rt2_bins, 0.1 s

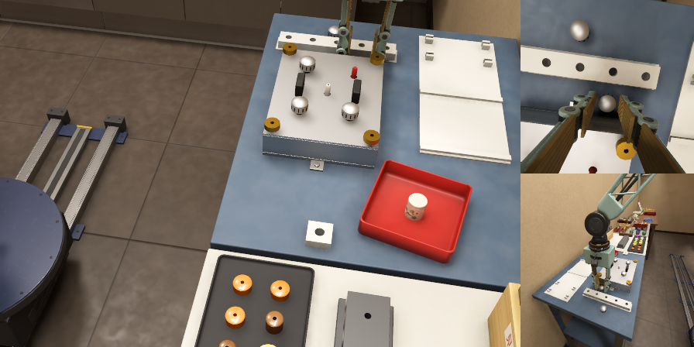R 957 219 22, 0 0 -100, 100 0 0, 42. Camera 916 -806 782, -10 66 -74, 99 17 1

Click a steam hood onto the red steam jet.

0 128 128 128 128 128 128 252
